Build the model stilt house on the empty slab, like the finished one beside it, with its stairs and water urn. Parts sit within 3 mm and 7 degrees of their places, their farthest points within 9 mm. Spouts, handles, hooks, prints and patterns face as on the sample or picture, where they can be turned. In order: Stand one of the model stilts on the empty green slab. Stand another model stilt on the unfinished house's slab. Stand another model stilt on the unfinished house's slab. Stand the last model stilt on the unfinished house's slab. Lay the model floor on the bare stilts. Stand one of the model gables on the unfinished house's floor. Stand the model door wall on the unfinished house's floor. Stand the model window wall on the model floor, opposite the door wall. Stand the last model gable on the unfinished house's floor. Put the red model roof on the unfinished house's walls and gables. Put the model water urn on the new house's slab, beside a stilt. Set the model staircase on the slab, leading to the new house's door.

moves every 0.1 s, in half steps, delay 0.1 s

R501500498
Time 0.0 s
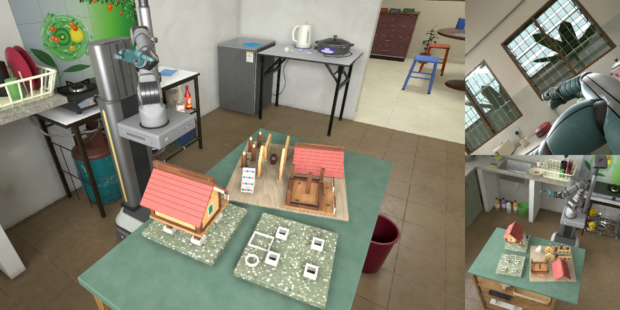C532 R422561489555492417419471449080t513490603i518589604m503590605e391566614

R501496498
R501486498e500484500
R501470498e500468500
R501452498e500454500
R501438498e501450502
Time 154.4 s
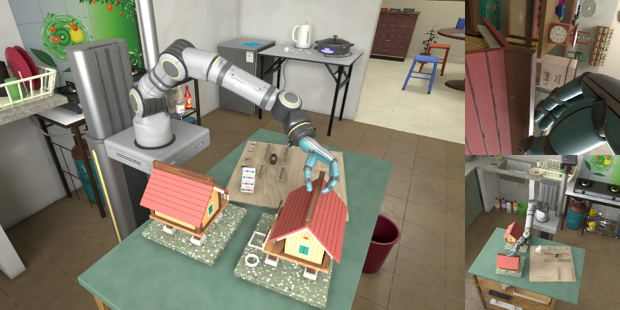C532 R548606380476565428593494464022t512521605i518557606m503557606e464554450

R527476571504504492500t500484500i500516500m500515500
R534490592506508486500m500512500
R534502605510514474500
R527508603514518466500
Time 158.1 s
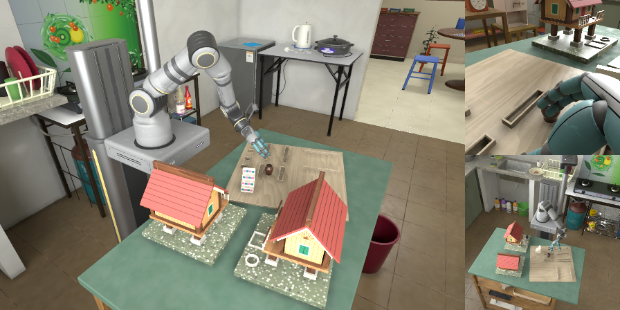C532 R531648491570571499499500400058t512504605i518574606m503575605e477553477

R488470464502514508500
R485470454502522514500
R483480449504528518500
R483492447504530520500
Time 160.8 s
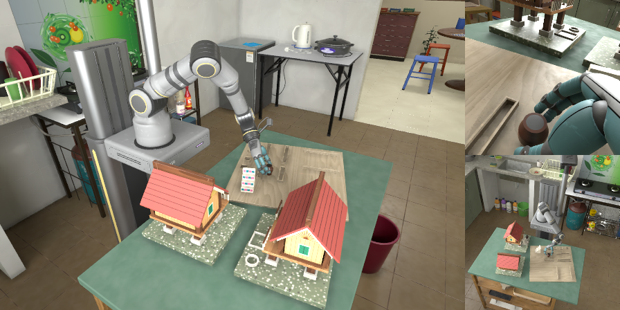C532 R532657473555582484473500404040t513513605i518566606m503566605e480559470

Rt501509500i500495500
Ri500495500m500495500
Ri500495500m500495500
Rt500504499i500495500
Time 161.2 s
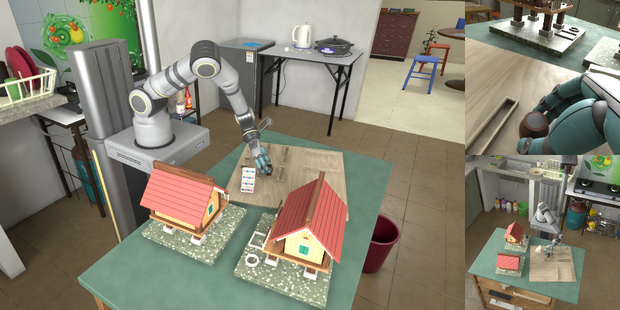C532 R532657473555582484473500404027t514521605i518561606m503561606e480559470

Ri500494499m500495499
Rm500494498
Rt500507499m500493498
Rt500509499
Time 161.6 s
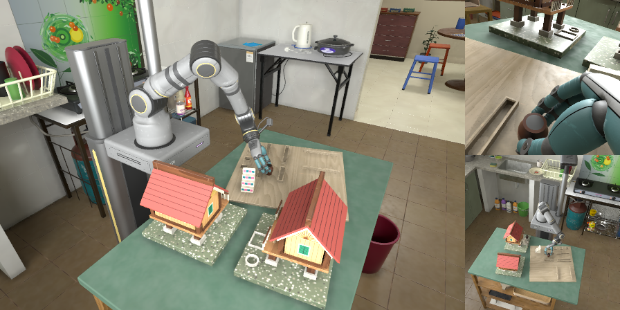C532 R532657473555582484473500404025t514520605i518558606m503558606e480559470

Rt500512498m500494498
hold
hold
R501484496
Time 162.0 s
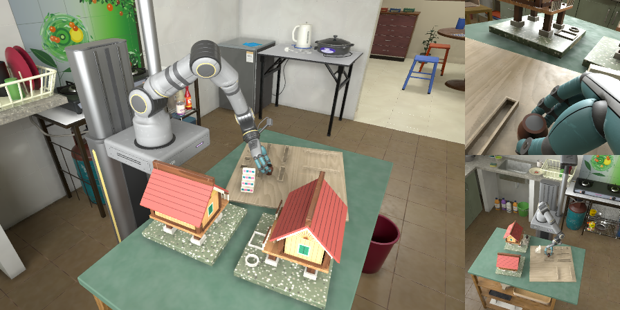C532 R532657473555582484473500404024t514520605i518558606m503557605e480559470

R500470487
R502464455500502500500
R503470419500506500500
R503476386500512500500
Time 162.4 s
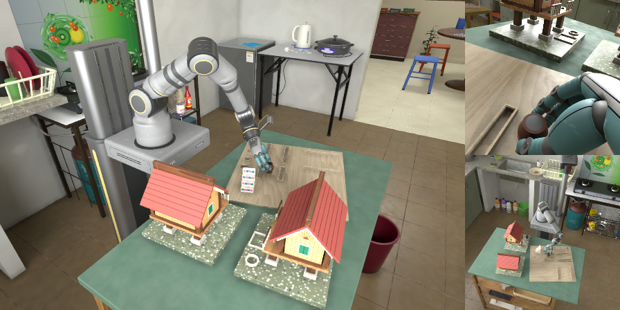C532 R532653471555582484473500404024t514520605i518558606m503557605e477556469

R499478368500520500500
R493480360500524500500
R485482356500528500500e464490455
R479482356500528500500
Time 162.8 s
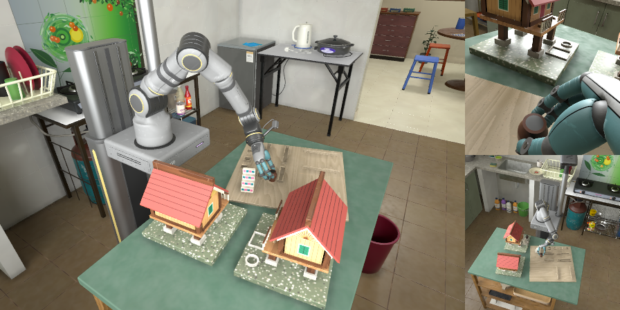C532 R533650454554582480466500406024t514520605i518558606m503557605e471552463

R472484356500528500500
R469486357500526500500
R463488360500526500500
R459490360500524500500
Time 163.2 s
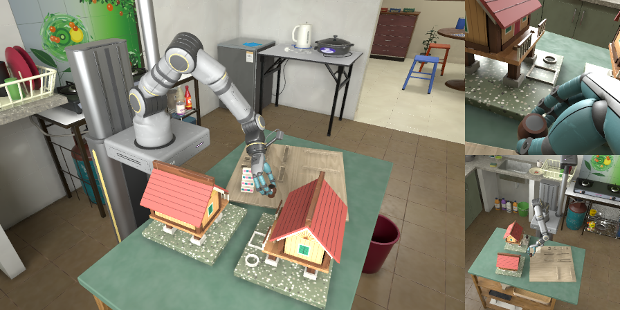C532 R528647427550582471450500414024t514520605i518558606m503557605e466551456

R457490360500522500500
R455492361500520500500
R455494361500520500500
R455498365500520500500e480524456
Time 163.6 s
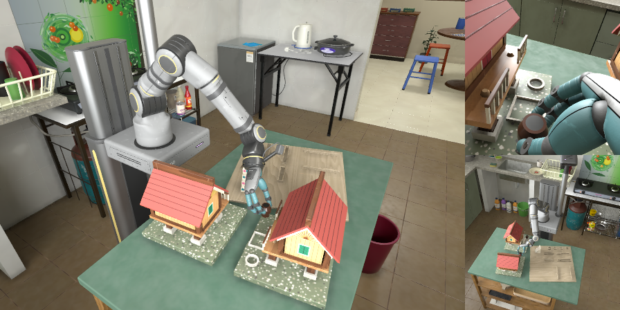C532 R522646406546582466440500420024t514520605i518558606m503557605e462552450

R458502371500522500500
R463508384500522500500
R469516405499520498500
R480522437497514499500
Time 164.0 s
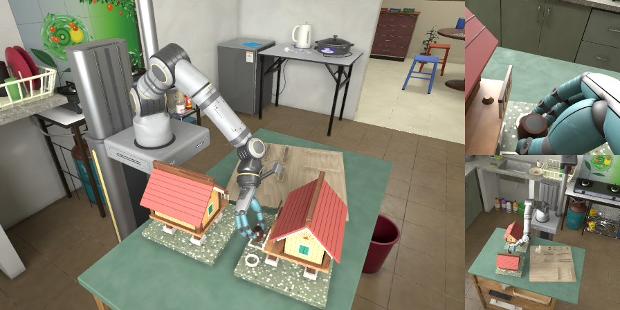C532 R515645384541582461431500428024t514520605i518558606m503557605e459556443

R486526464
R496520487
hold
R500502500500500500500
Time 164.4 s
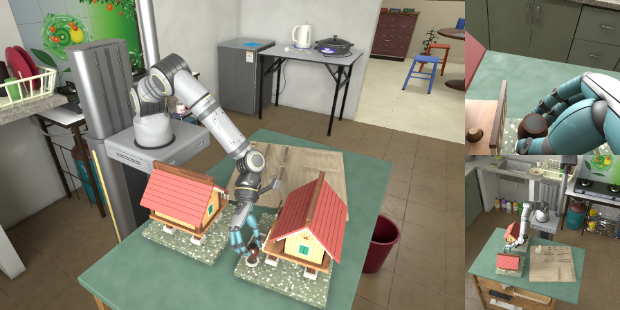C532 R512650373538582457425500434024t514520605i518558606m503557605e460561440

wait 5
R500500500
hold
hold
R500502500504500501500
R497504499507502502500
R497506499
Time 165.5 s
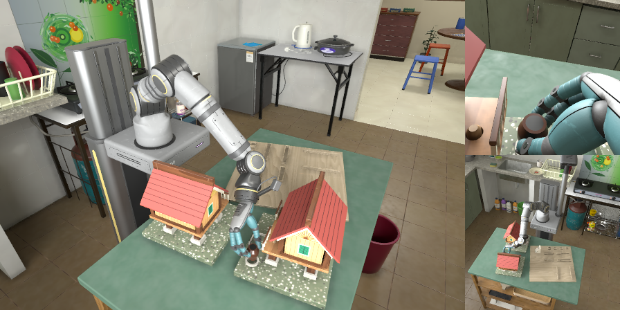C532 R512650373538582457425500434024t514520605i518558606m503557605e460562440

R499508498
R500512500
R500514500
R500514500
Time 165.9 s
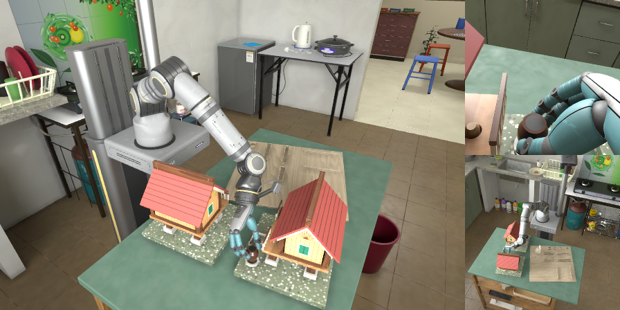C532 R511652373537583459424501434024t514520605i518558606m503557605e460563439

R500514500
R500512500
hold
hold
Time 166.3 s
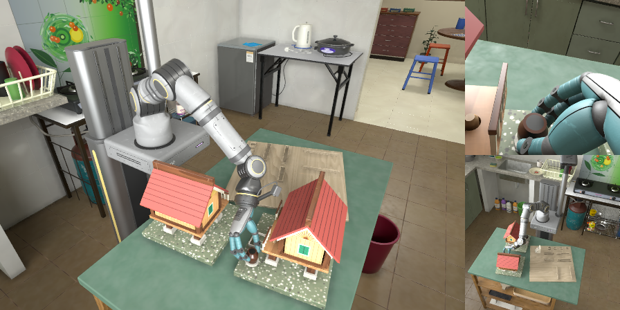C532 R511654373537583459425501434024t514520605i518558606m503557605e461564438

hold
R500502500t499501500i500498500m501500500
R500500500t499500500i499500500m500499500
Rt500499500i500501500m500501500
R500498500t500499500i500502500m499501500
Rt500498500i500502500m500502500
Rt500497500i500503500m500503500
Rt499492499i500507499m500508499
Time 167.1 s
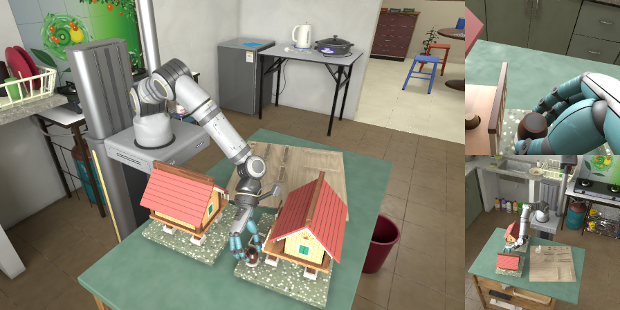C532 R511654373537583459425501434028t515518605i518560606m503559606e461564439

R500496500t499489499i500512499m500513499
R496482506t499485499i500516500m500516500
R489466512t499486499i500514500m500514500
R487450519500496500500t499490500
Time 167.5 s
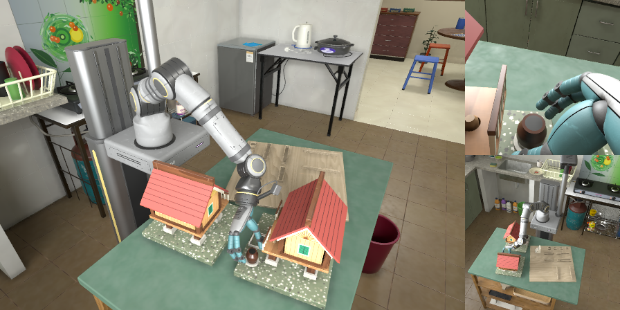C532 R511652373537583459425501434056t513506605i518575606m503574605e460563439

R491442524500490500500
R502440533500478500500
R509444541500466500500
R516448549500456500500m501501500
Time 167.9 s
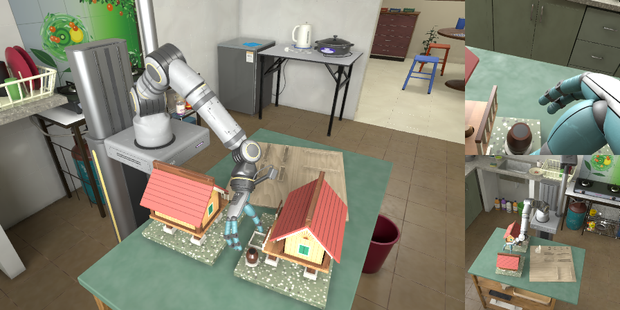C532 R510643378540583462430501429069t512498605i518580605m503580605e456555442

R520452555500452500500
R523452558500450500500
R526452561500450500500
R528448569500450500500
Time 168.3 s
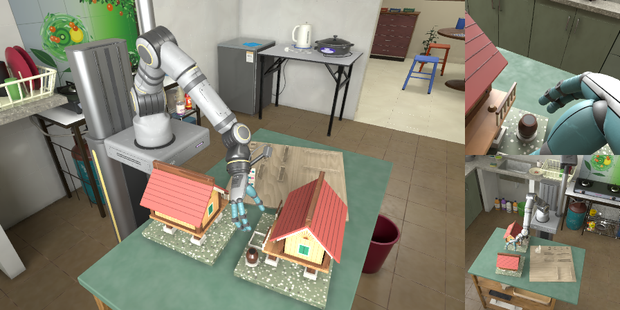C532 R514635387549583474452501413069t512498605i518580605m504580605e451546449

R530448574500450500500
R530450572500450500500
R528456567500450500500
R523464558500450500500
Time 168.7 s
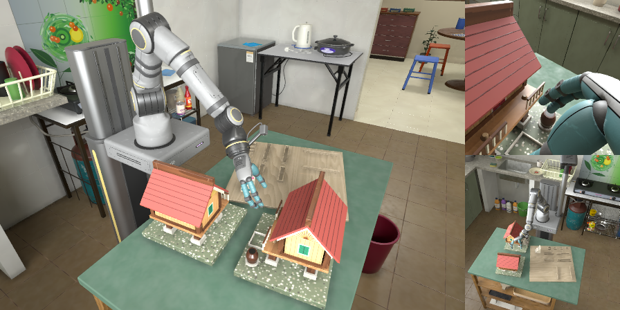C532 R519626400555583489479501402070t512498605i518580605m504580605e445538458

R518470551500450500500
R517476545500450500500
R513480542500450500500
R512486542500450500500
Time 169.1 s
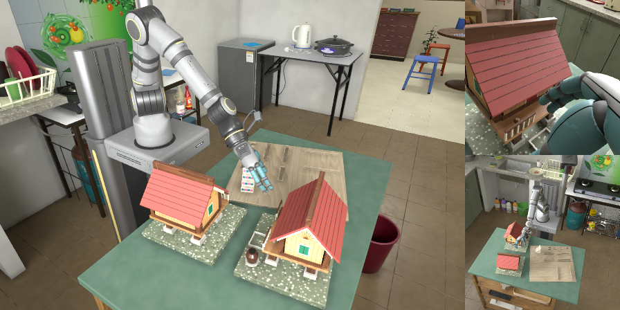C532 R522622408556583502504500400070t512498605i518580605m504580605e441534464

R507490542501450502500
R507494542503450501500
R505496541502450499500
R504498539502448499500
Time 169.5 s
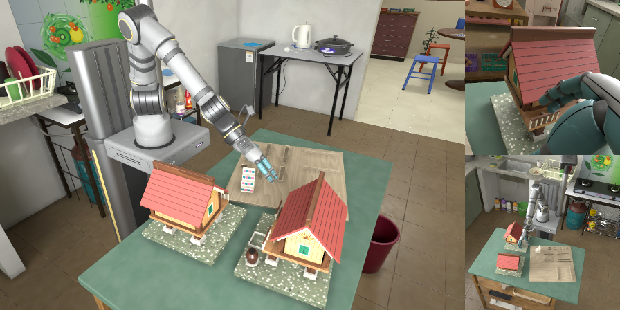C532 R524620417551584520535501406070t512498605i518580605m504580605e436534464

R502498537499448498500
R500502538499450498500
R497508537499450498500
R495514537499450498500
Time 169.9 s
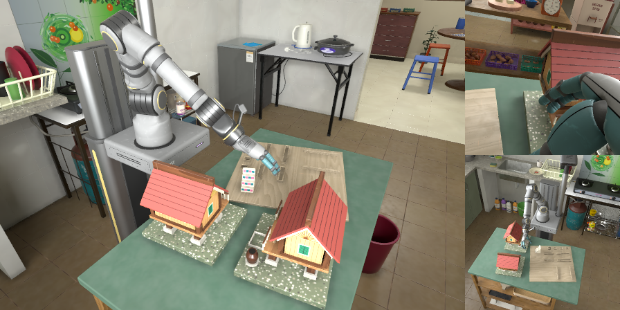C532 R523620424544583534561500421070t512498605i518580605m504580605e427537455

R493518538500450500500e476534453
R491522537500450500500e484532457
R491524537500450500500
R487528538500450500500
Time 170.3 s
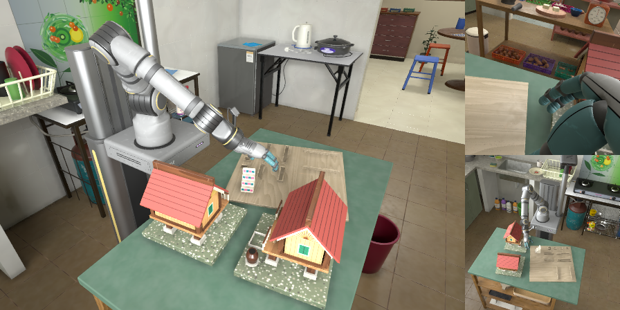C532 R522623431532584545581500441070t512498605i518580605m504580605e422543446

R483534539500450500500
R476546543500450500500
R472556549500452500500
R467562548500462500500
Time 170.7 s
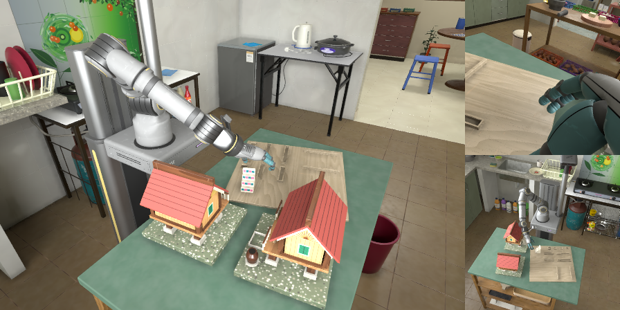C532 R518630438518584552594500467070t512498605i518580605m504580605e421549439

R466562545500474500500
R469552535
R478540524501494502500
R487524513
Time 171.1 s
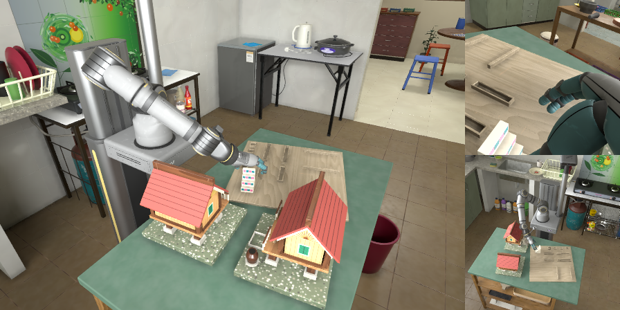C532 R513639445511584554598499481070t512498605i518580605m504580605e419556434

hold
hold
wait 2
R503518510502500499500t500504500i499495500m500495500
R505536522
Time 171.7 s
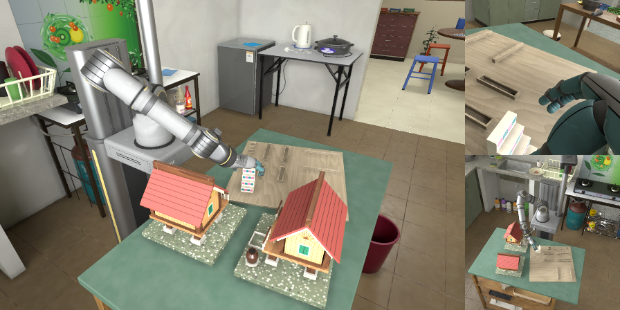C532 R511642447510584554598500482070t512498605i518580605m504580605e419557433

R505550530i500495500m500495500
R506552532t500503500i500495500m500495500
R505542528t500504500
R505532522
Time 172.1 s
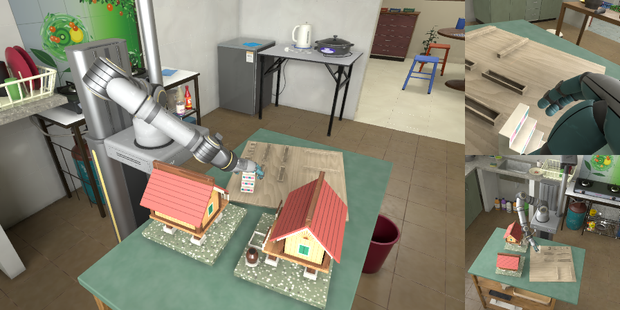C532 R512648451510583555598500482060t513502605i518574605m504575605e421562430

R502518512t500503500
Rt500503500i500497500m500498500
R501502502t500501500i500499500m500499500
Rt500503500i500497500m500498500
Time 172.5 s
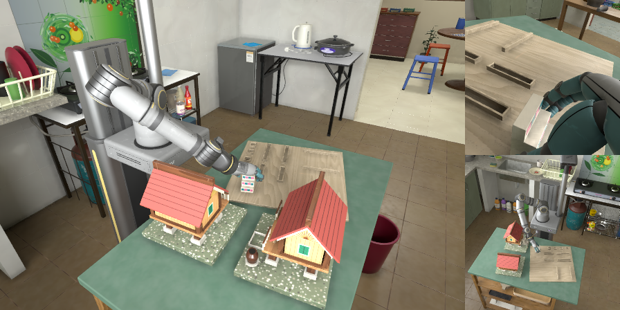C532 R513653453510583555598500482053t513506605i518571605m504572605e422565428

Rt500501500i500501500m500501500
hold
Rt501510500i500492500m500493500
hold
Ri500492500m500493500
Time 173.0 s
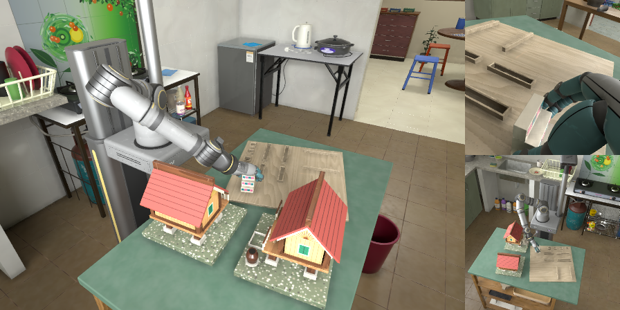C532 R513653453510583555598500482044t513511605i518567605m504569605e422565428

Rt501506500i500494500m500495500
Rt502509499i500491499m499493500
Rt502511499i500490499m499493500
Rt501512498i500490498m499492499
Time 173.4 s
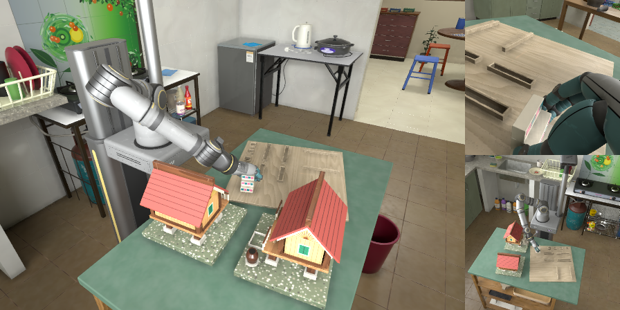C532 R513653453510583555598500482038t514513605i518563606m503564606e422565428

Rt501514498i500490498m500491498
Rt500516498i500490498m500492497
hold
hold
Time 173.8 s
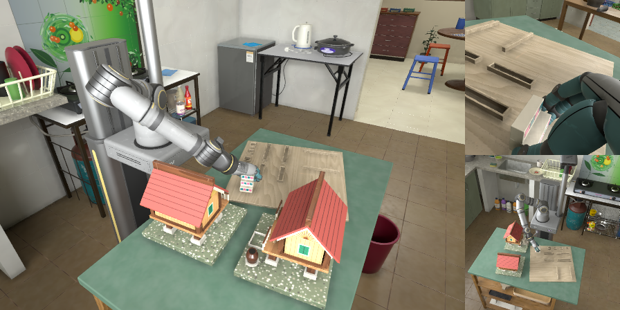C532 R513653453510583555598500482037t514512605i518562605m503562606e422565428

R500482500
R501466496499502498500
R500458487499514498500
R500462475500526500500
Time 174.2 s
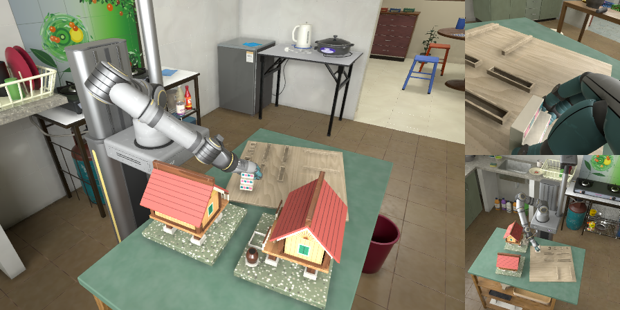C532 R513650453511583555598500481037t514512605i518562605m503561605e422563429

R500470466500538500500
R502478460500544500500
R502484453500548500500
R502486447500550500500
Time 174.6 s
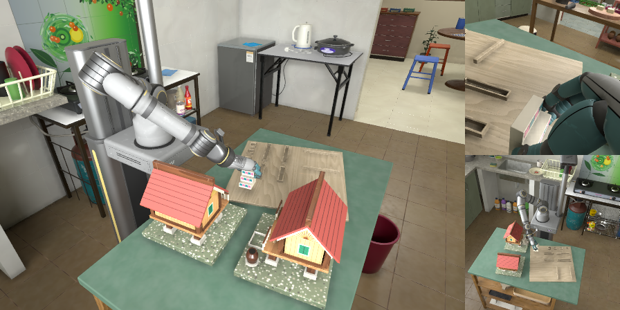C532 R513645448522583551592499461037t514512605i518562605m503561605e418558432

R502488441500552500500
R504488436500552500500
R506490429500550500500
R507490424500550500500
